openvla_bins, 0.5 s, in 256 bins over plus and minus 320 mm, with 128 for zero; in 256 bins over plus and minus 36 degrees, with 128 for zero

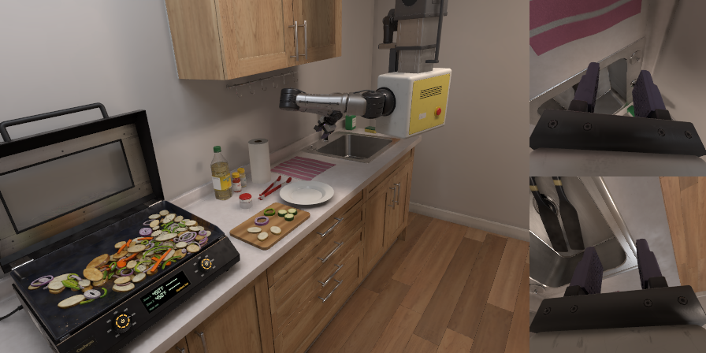R 739 -300 2077, 8 92 39, 53 29 -79, 44. L 334 -254 1959, -26 54 80, -47 -79 39, 44. Base. Camera 1674, -8 -92 -39

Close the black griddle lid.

128 128 128 128 128 128 119 128 128 128 128 128 128 119 110 186 144
